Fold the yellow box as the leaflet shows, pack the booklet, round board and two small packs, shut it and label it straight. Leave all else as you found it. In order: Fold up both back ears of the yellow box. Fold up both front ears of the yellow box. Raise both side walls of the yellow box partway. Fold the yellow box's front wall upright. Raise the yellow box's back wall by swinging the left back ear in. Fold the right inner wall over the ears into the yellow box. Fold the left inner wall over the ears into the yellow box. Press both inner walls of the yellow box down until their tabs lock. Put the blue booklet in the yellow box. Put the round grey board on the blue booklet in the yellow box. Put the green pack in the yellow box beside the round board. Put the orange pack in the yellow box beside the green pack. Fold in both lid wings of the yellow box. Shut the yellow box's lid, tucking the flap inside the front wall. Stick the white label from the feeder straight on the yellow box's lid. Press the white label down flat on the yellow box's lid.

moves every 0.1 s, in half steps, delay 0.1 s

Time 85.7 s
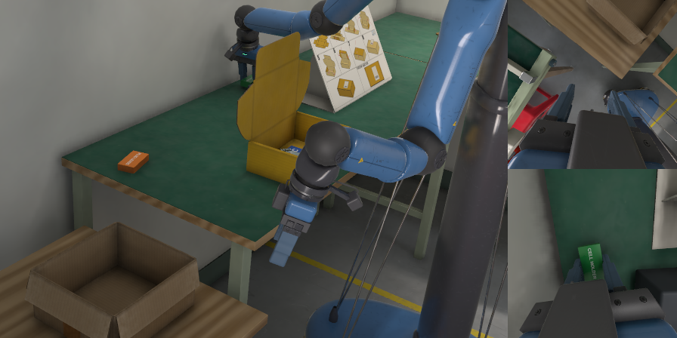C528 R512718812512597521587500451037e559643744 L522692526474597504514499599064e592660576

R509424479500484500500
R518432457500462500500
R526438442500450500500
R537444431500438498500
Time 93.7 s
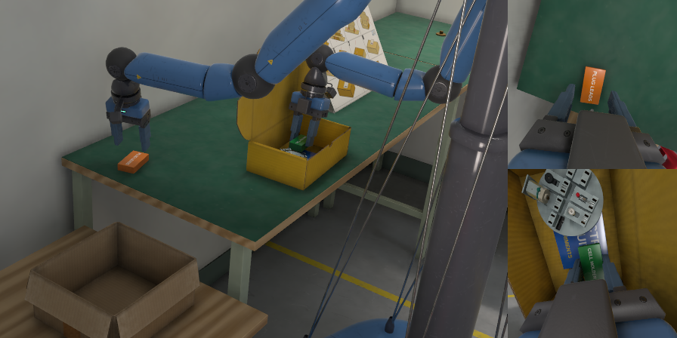C528 R546719697488597479415501553037e627662680 L437711663507598519594500467064e508646626

hold
hold
hold
hold
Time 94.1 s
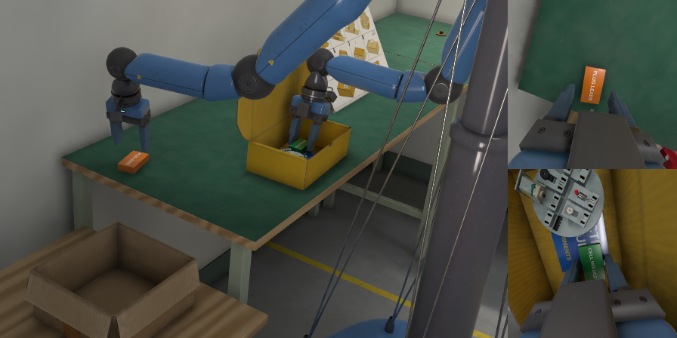C528 R546720697487597480415500553046e628662680 L437710663507598520594500467064e509646626

hold
hold
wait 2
R500500502 L500500500
R497498503 L498500500
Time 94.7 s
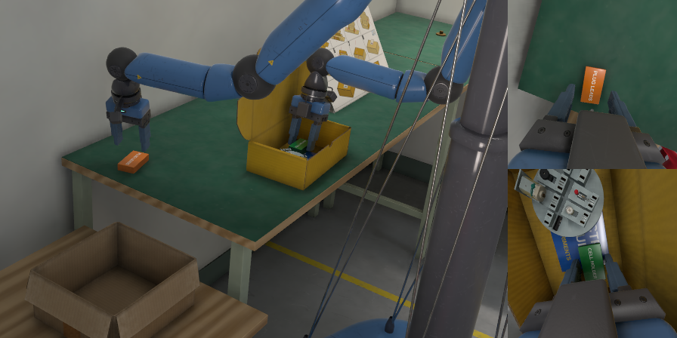C528 R546720697487597480415500553046e628662680 L437710663507598520594500467064e509646626

hold
R500500500
hold
hold
R502474499 L504526501
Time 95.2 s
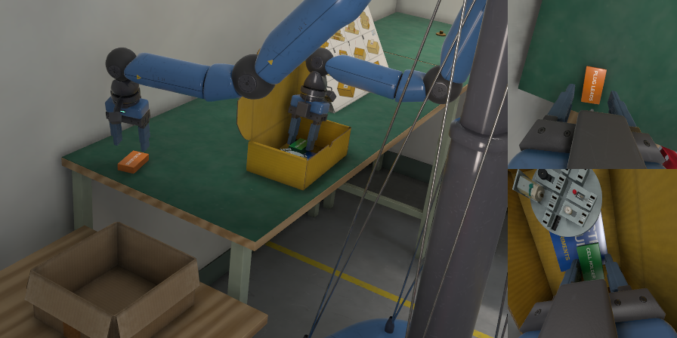C528 R546720697487597480415500553046e628662680 L437711663507598520594500467064e508646626

R505448497 L507552504
R507434496 L507554506
R507428496 L503540505500500500497
R507422496 L501522502
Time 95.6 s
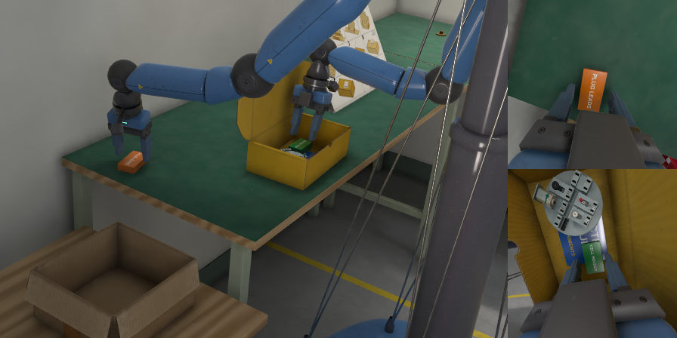C528 R547711697487597480415499553046e629662680 L438719664507598520594500467064e508645626

R507424496 L500508500
R505454495
R503486497 L500500498
L500500500500500500497
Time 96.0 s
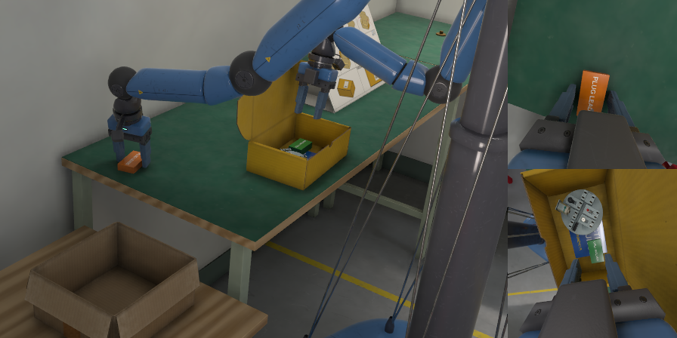C528 R548696696486597480415499553046e627662680 L438722664507598520594500467061e507644627

L500500500
L500498500500500500497
hold
L500500500500500500497
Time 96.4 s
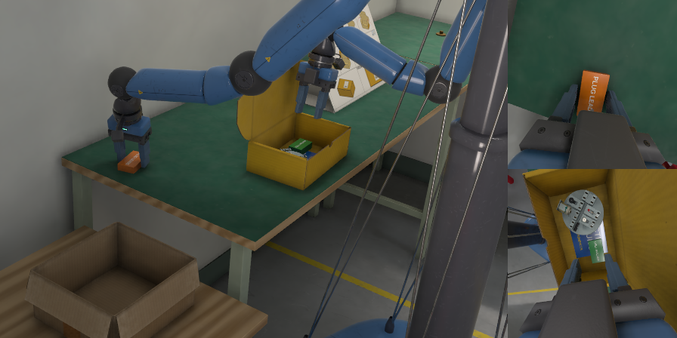C528 R548696696487597480415500553046e627662680 L438722664507598520594500467055e507644627

hold
L500498500500500500497
hold
L502500499500500500497
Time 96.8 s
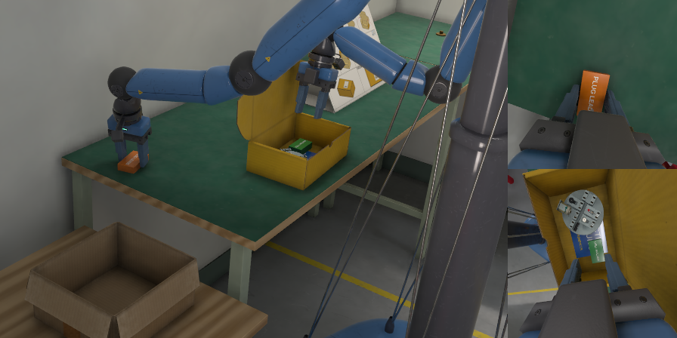C528 R548696696487597480415500553046e627662680 L438722664507598520594500467049e507644627

hold
L500500500500500500497
hold
L500500500500500500497
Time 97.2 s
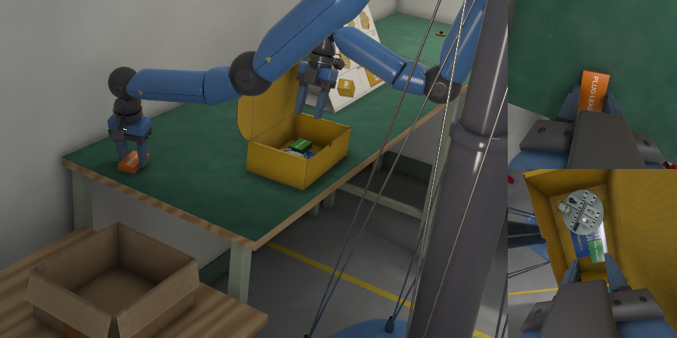C528 R548696696487597480415500553046e627662680 L438722664507598520594500467045e507644627

R508496516499502504500 L500494500
R533488553499506514500 L500478500
R554480585499510522500 L502458499
R563478593498510526500 L509438496
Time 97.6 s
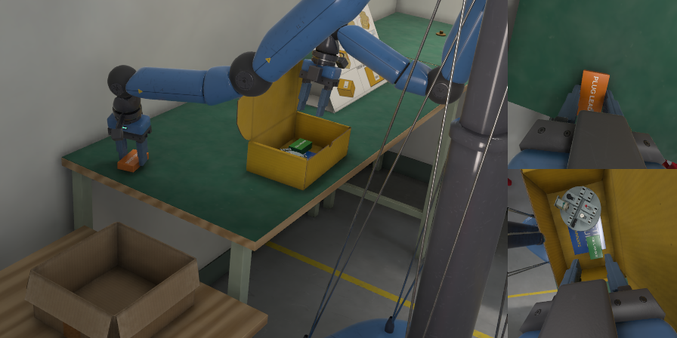C528 R551695701482596479417496555046e631663680 L438721664507598520594500467044e507645627

R562478595498512526500 L519426488
R560478594498512526500 L535430471
R559478592498512526500 L549438458
R557478591498512524500 L556442454
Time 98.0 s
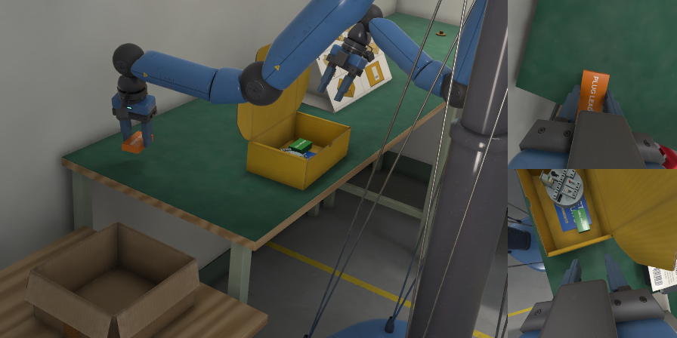C528 R565690722461590480424481562046e640664679 L442706661506598520594500467044e514650624

R558478594498512524500 L550452460
R560478594498510526500 L528476478
R560480594498510526500
R558480596498512524500
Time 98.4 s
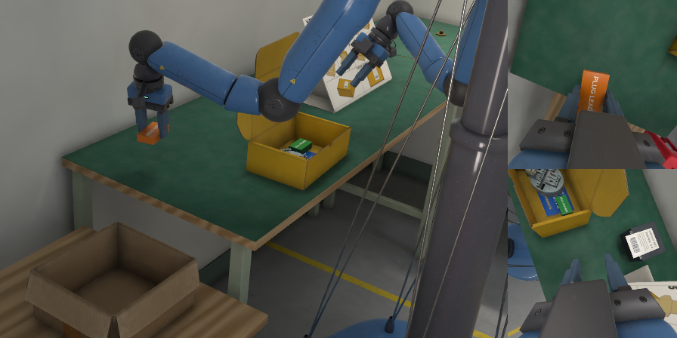C528 R578685742442579483435467569046e642664683 L452696653506598520594501467044e523655619

R547482579499510520500 L500500502
R525490541500506510500
hold
hold
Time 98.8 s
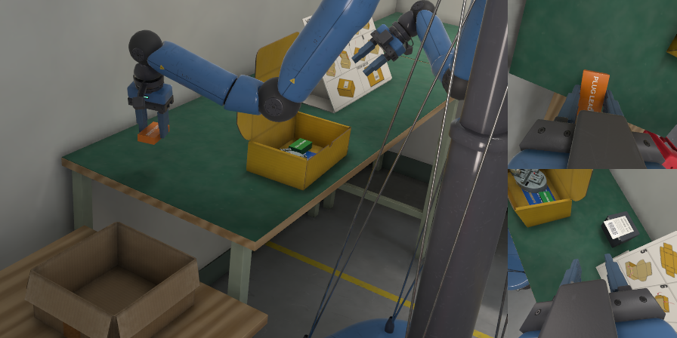C528 R589682758430570486445459573046e644662691 L452696653507598520594500467044e523655619

hold
hold
hold
R500502502
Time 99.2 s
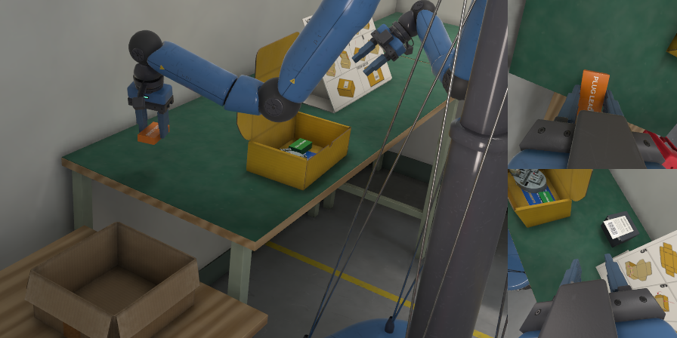C528 R588681758430570487445459573046e644662690 L452696653507598520594500467044e523655619

hold
hold
hold
B496498507
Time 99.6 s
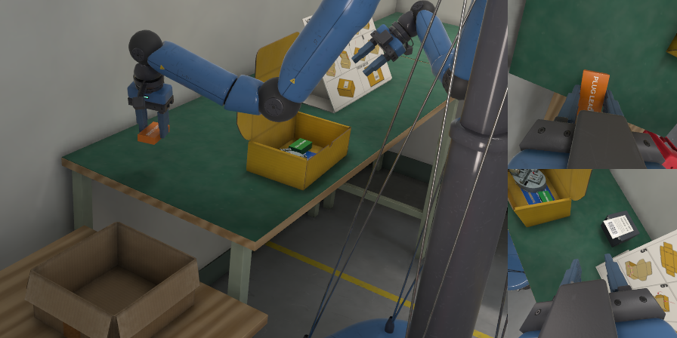C528 R588682758430570487445459573046e643662691 L452696653507598520594500467044e523655619

B488492521
B479486537
B471481551
B466477560
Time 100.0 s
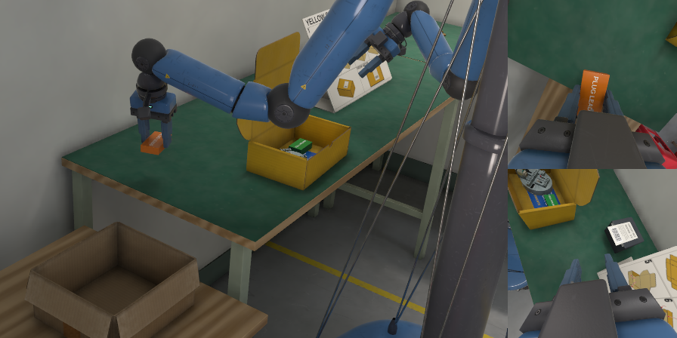C528 R584682754432570481439460569046e645662690 L456697637506598520597499475044e528655611

B464475564
B464475564
B468477560
L497502503 B474481550
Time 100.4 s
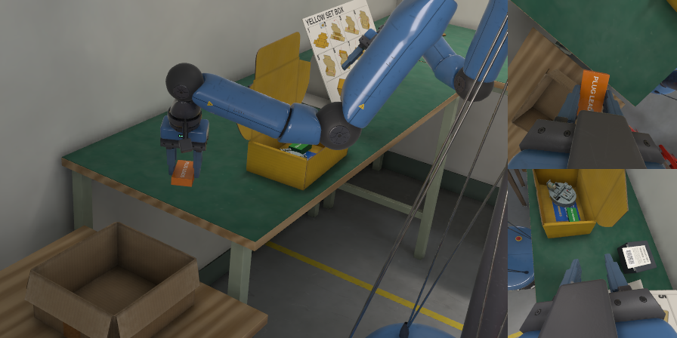C528 R579681738436570468427459555046e650662689 L477696599501598521600500494044e551655589

B481487536
B489493520
hold
hold
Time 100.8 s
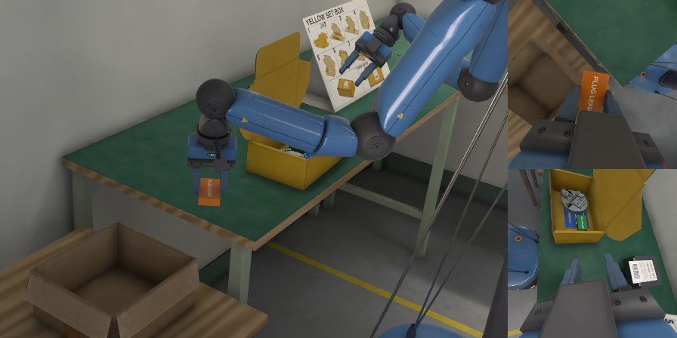C528 R577682732440570462422459548046e653662689 L489696584499598521600500504044e566655579

hold
hold
hold
hold
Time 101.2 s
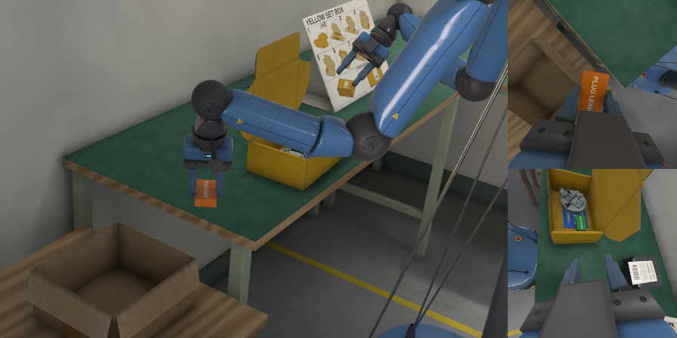C528 R576682732440570462422460548046e652662689 L487697584499598521600500504044e565655579

L533498545500508500500 B500500500
L559500590500514500500
L568500604500516500500
L568498604500518500500
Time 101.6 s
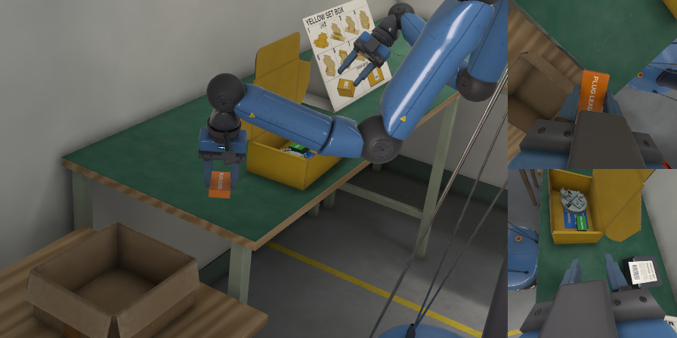C528 R576682732440570462422459548046e652662689 L496696597501598521600500497044e571658582

L570498603500518500500
L570498603502516500500
L569498602502516499500
L569498602500518498500
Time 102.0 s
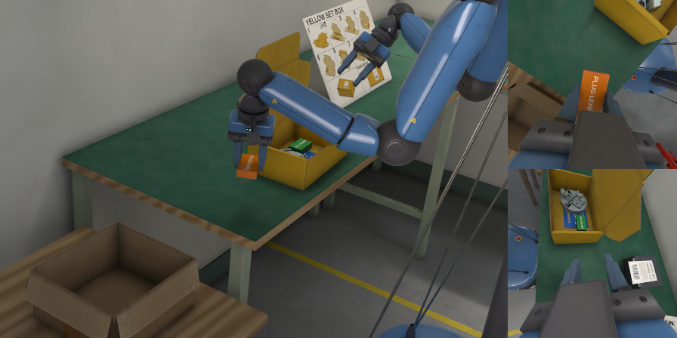C528 R576682732440570462422459548046e652662689 L511696620503598520599500484044e582661587

L568498604500518500500
L568500604502518500500
L568498604502516499500
L570498605502516499500
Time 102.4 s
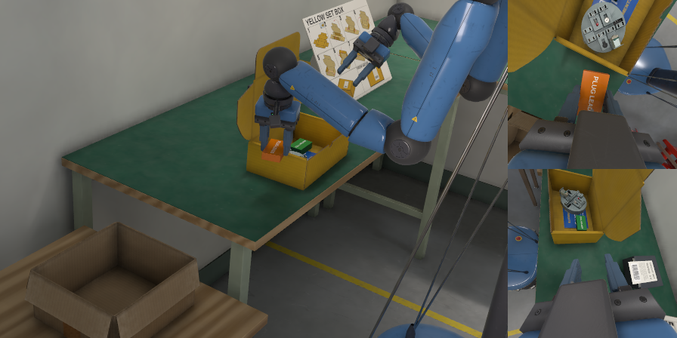C528 R576682732440570462422459548046e652662689 L527696642506598519596500471044e588662591

L570498605502518500500
L568498604500518500500
L566498604500516500500
L568498604502516499500
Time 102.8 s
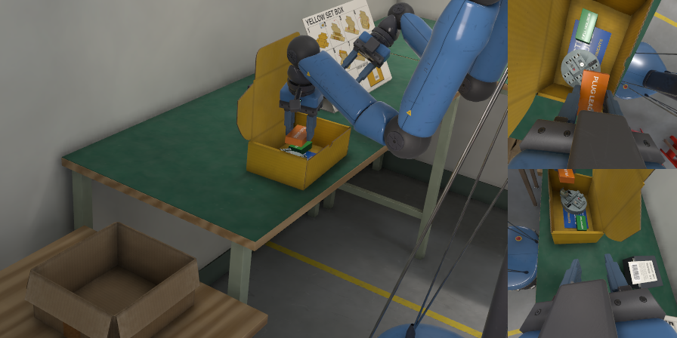C528 R576682732440570462422459548046e652662689 L542696665508598518591500458044e590662597

L568500604502518499500
L562506597502516500500
L542536565502510500500
L520568529
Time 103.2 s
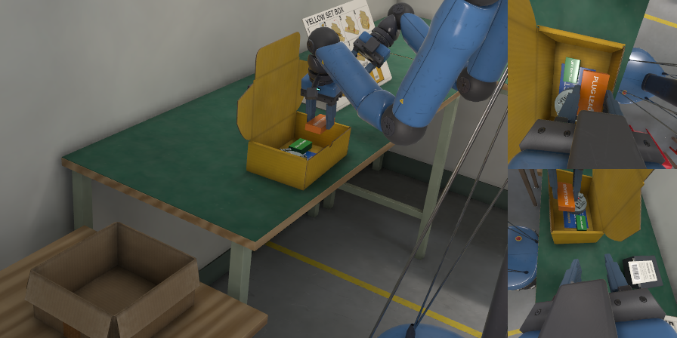C528 R576682732440570462422459548046e652662689 L557697686510598518585501448044e589659608

L504586509500502498500
L498588501
L498568500
L500544500502500500509
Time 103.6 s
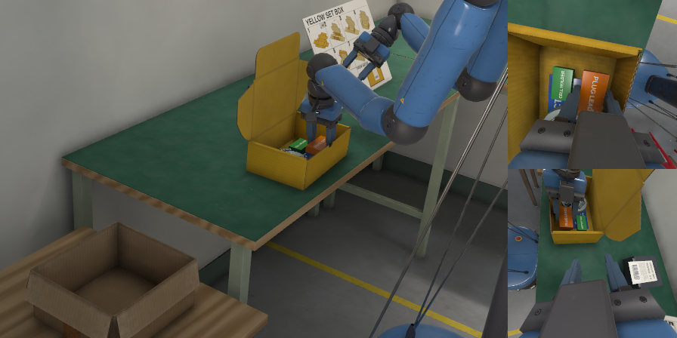C528 R576682732440570462422459548046e652662689 L558716688512598517585499447044e590659608

L500520500
L500506500
hold
hold
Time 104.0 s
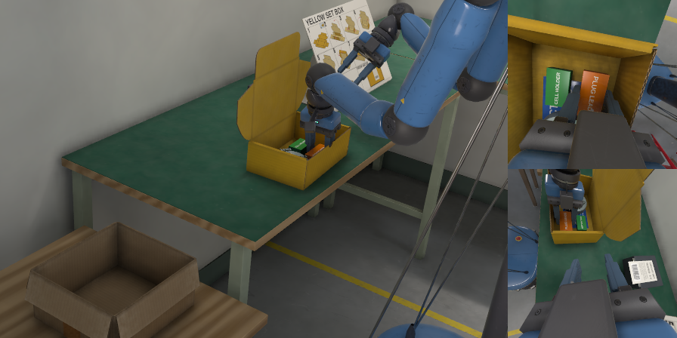C528 R576682732440570462422459548046e652662689 L558720688511598518584500446049e590659608

hold
hold
hold
R491494502499500498490 L500458498
R483490502497500495500 L500418498
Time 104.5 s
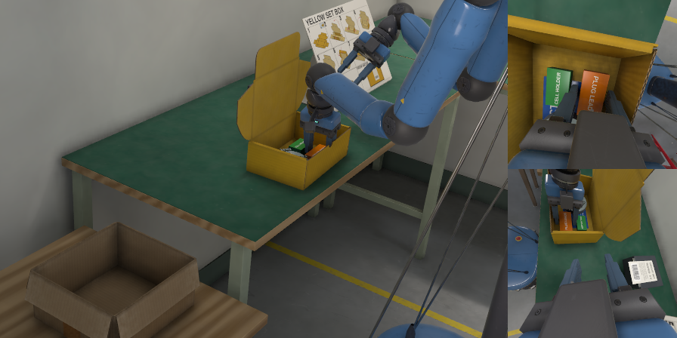C528 R576682732440570462422460549046e652662689 L558719688511598518584500447053e590659608

R481490504497500495500 L500406500
R481490504497500495500 L495408495500500500483
R480488506497500495500 L477424468506500499500
R482488506497500495500 L453440438513500497500
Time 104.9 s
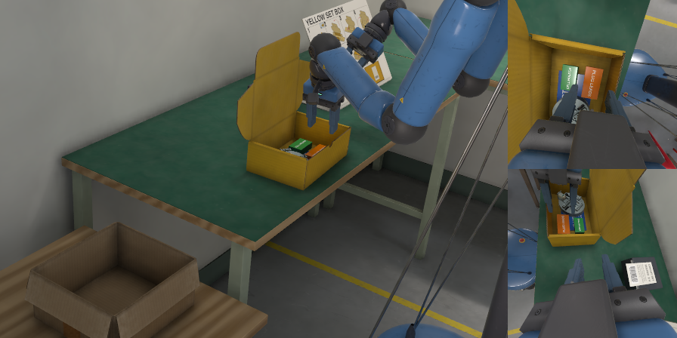C528 R572680733442571460421463549036e649661693 L558701687511598518585501447053e590659609

R481488502497500495500 L440452416517502496500
R479490501497500495500 L435456409519502498500
R481490504497500495500 L433458408519502498500
R483490504497500495500 L433458410519502498500
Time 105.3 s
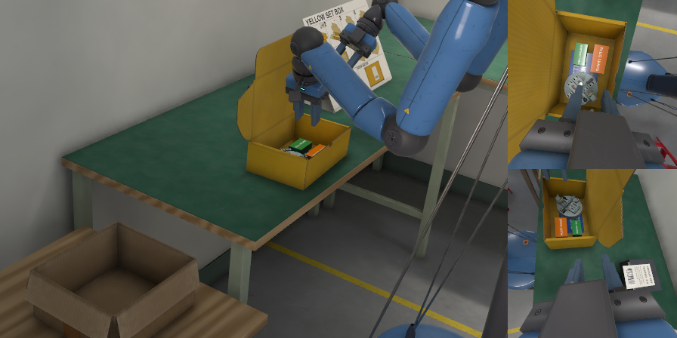C528 R567677734445573458420468550036e645660697 L543687669513594532584507446036e589661599

R482488506497500495500 L433456410522500501500
R482490506497500495500 L435458411526498504500
R481490504497500495500 L434458413527496508500
R481488502497502495500 L431460418525494508500
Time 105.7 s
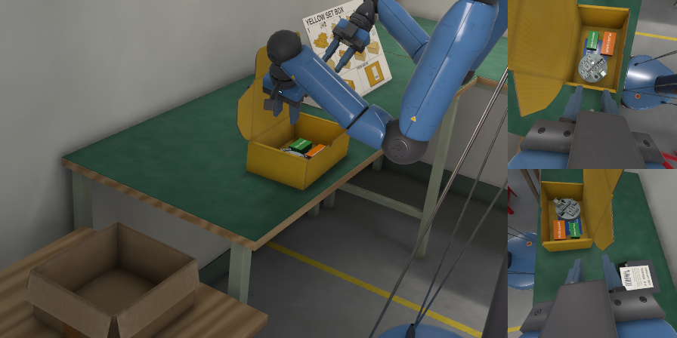C528 R563675736448573456418473551036e641658701 L528678649512586549584518449036e587662591

R481488504497502495500 L424468445522498503500
R480490506497500495500 L416478480517504498500
R480490508497500495500 L407488521511510488500
R482492506497500495500 L407496546506512483500
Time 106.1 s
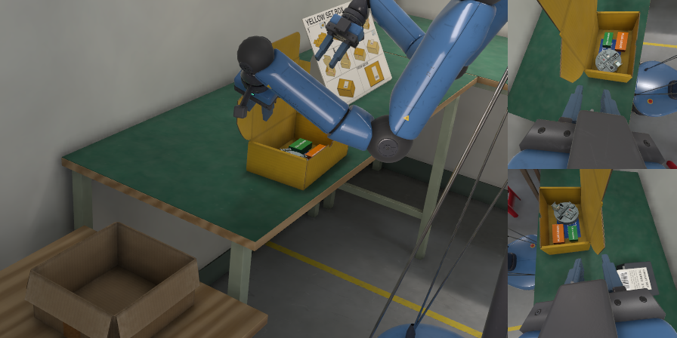C528 R559673736450574455418476552036e636655704 L513672639510578562584526453036e578660588

R489496504 L442498536503508488500
L483498512
hold
R505494497
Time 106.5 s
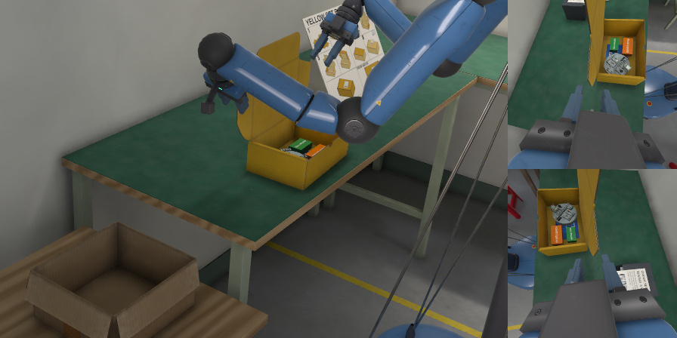C528 R556672737452575454417479552036e634654706 L500671646521575563583520448036e562653592

hold
hold
L497504503
L497504503
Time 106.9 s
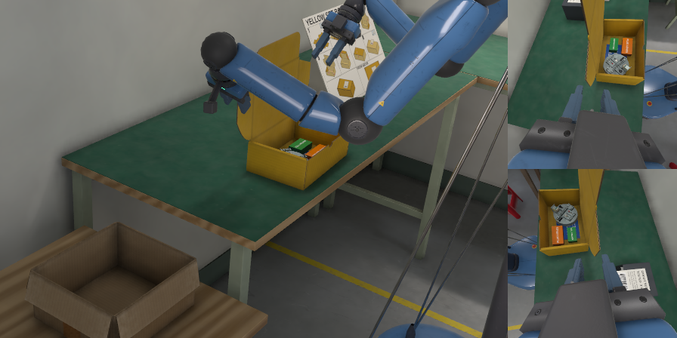C528 R557671737452575454417479552036e634654706 L501671646520575563583521448036e562653592

hold
hold
hold
hold
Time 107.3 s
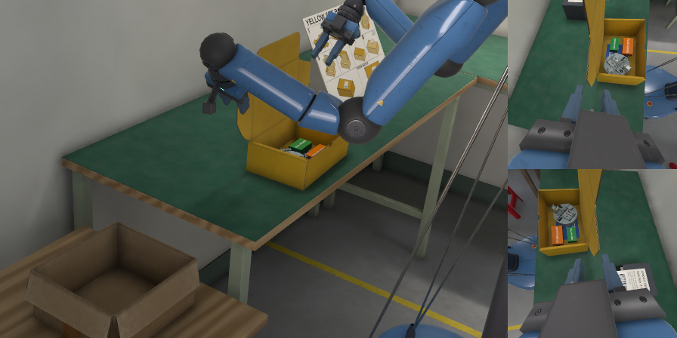C528 R557672737452575454417479552036e634654706 L500672646521575563583521448036e562653592

R486524489494500488500 L505522522496500493500
R473544475490498481464 L513544540490500483464
R471546473490498481500 L513546540490500483500
R479538477491500486500 L511536531491500486500
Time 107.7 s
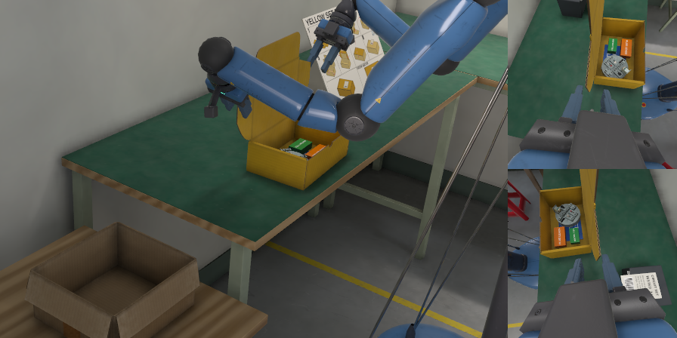C528 R553678733459576450415489552036e631652707 L502678652527576559584511447036e561652594

R490518483496500493500 L511518515
R502504492 L508504500
R506500493501502502500 L509502496501498502500
R509502490503508505500 L509502496503492503500
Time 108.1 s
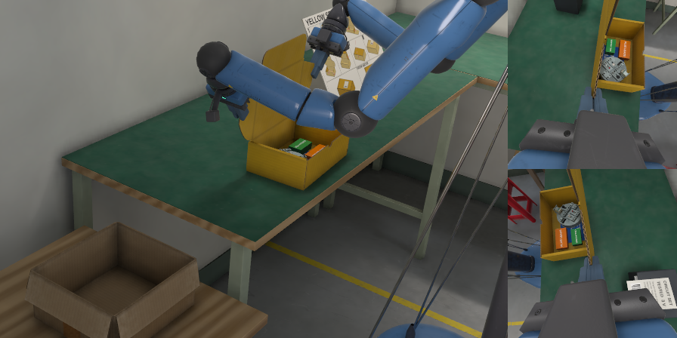C528 R551681731463577448415495553002e629651707 L504681654530576557585506447006e561652597

R519506482503528513500 L523506491510474509500
R532510470506548520500 L539510482515452514500
R535512463503558521500 L549514483518442512500
R531512462498560518500 L548516489517440508500
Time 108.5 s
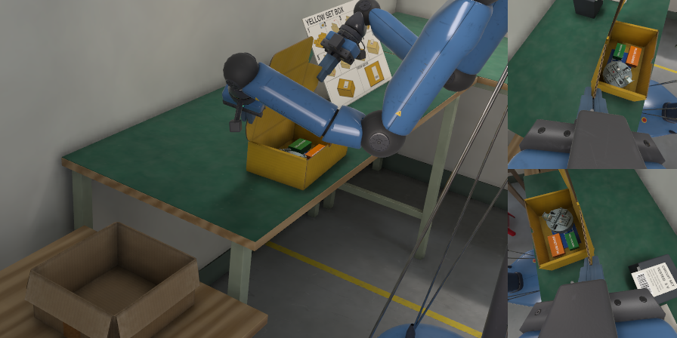C528 R557682727442573463433484573002e641659696 L509682652508572569595516472006e575659591

R521512462494560515500 L542516497516438504500
R515512462491560512500 L538514503516436500500
R509510463489560512500 L537514509517438498500
R507510463489560514500 L537514511517440496500
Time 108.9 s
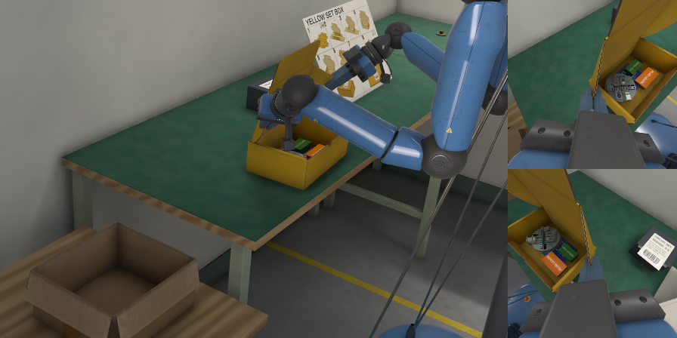C528 R562685720423564493477482596002e662664674 L519684650472563572596519521006e605664582

R504510464491554514500 L532514514515444495500
R501510467489550512500 L527514515515448497500
R498508473489542510500 L523512514515456499500
R497506477491534510500 L520512513513464499500
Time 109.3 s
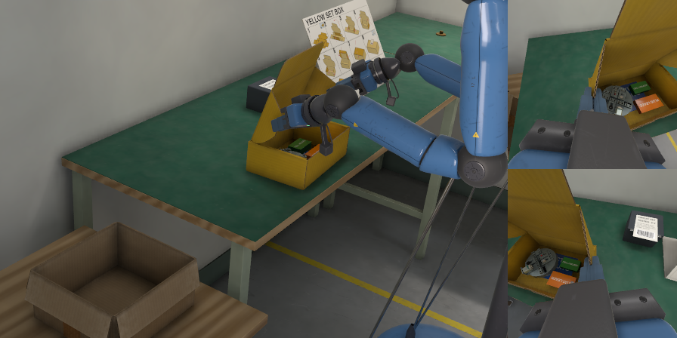C528 R563687712420555522520489597002e679662664 L525686652445555562579512560006e621662571

R496506481494530509500 L518510512513468499500
R496506481494528509500 L516510512511470498500
R498508481493526511500 L514512511512472501500
R498510483497524514500 L514514509514476503500
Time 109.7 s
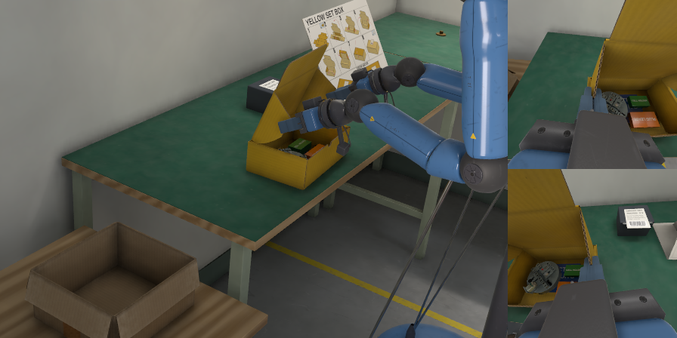C528 R562688708423550539543496590002e685661668 L529687655431550552562505578006e621661564

R500512484498522516500 L514516509515478506500
R500514484498522516500 L512516509517478508500
R501516488502514517500 L509518504516484512500
R505520495512502519500 L507522496514496520500
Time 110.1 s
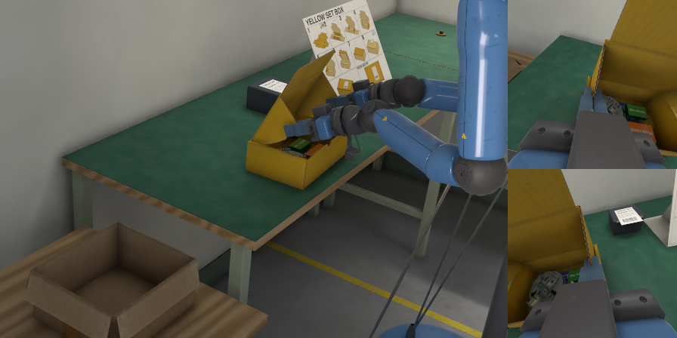C528 R562691705424539552558503582002e686661673 L532690656420539545548498588006e617661560

R511524498518494519500 L506526491511506525500
R515524499518492519500 L507526489508508527500
R511520496515492514500 L509524490507508522518
R505512495508496508500 L508516494506504512500
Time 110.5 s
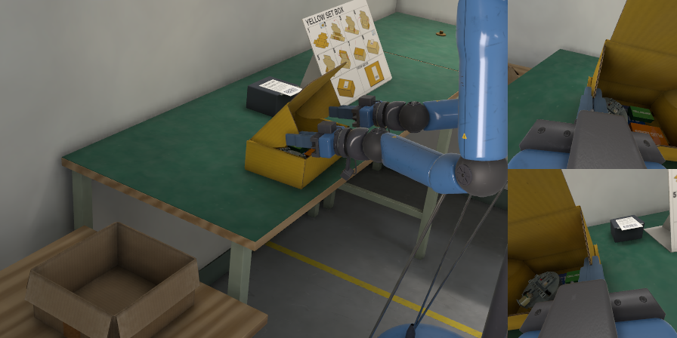C528 R564696705417519552554501584002e689660674 L533695655416520550551500586006e618660558

R501506496 L505510497503502505500
R499502498500498500500
hold
hold
